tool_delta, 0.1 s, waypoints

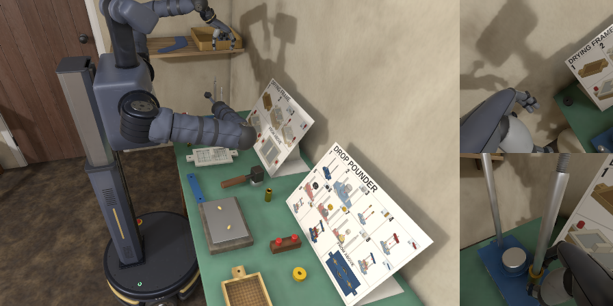R -26 771 1232, -33 88 34, 72 0 69, 18, tips 16 33 124, 24 65 126, 6 67 124, -10 43 56, -22 42 51. L -23 456 1436, 0 100 0, -96 0 -26, 68, tips 15 -5 124, 24 -88 125, 6 -89 126, -10 -41 66, -21 -39 59. Base. Camera 837, 1 61 79, 100 -2 0

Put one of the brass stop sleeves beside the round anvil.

R494500509500500500486t501515496i499492498m500494498r500500500l501499501 L501500500500500500501t499501500i501501500m500499500r500500500l500500500 B500500500
